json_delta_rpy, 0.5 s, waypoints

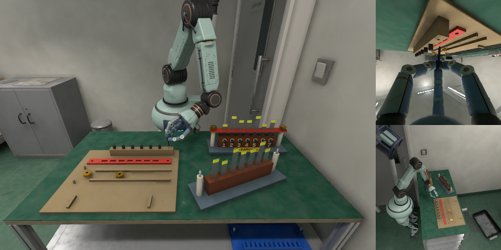R 408 -8 104, 42 -75 -52, 88 21 42, 7, tips 0 -14 146, 11 8 146, -7 4 144. Base. Camera 1039 66 493, -88 1 -47, 1 100 0

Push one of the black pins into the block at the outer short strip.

{"arm": {"position": {"x": 1.2, "y": 1.1, "z": 4.5}, "rotation": {"roll": 8.2, "pitch": -2.6, "yaw": -4.7}, "grip": 0.00, "thumb": {"thumb_x": 0.0, "thumb_y": 4.0, "thumb_z": -2.2}, "index": {"index_x": -3.0, "index_y": -6.0, "index_z": -2.0}, "middle": {"middle_x": 0.3, "middle_y": 0.0, "middle_z": -0.2}}}
